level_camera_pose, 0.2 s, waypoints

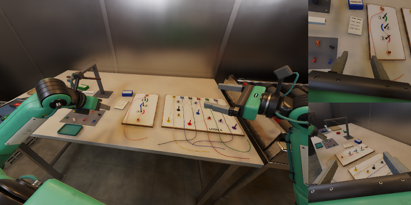R 215 229 340, -70 22 68, 66 -16 74, 110. L -243 345 416, 24 75 61, 95 -7 -30, 56. Camera 473, 0 61 79, 100 0 0
R554557335430522568566484574110 L439586354524575561595493470056

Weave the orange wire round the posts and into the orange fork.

L445587352520580557597494475046
